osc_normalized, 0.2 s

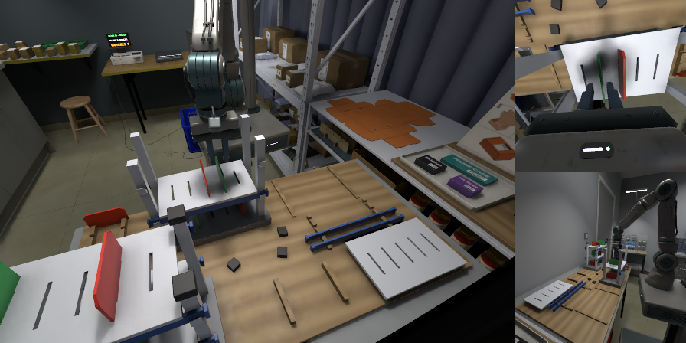R 376 -146 1052, 0 0 -100, -15 -99 0, 24. Base. Camera 881 -272 1420, -70 33 -63, 44 90 -1

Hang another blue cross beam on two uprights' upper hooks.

[0.052, 0.197, 0.134, 0.041, -0.001, -0.221, 0.78, 0.000, 0.000, 0.000]
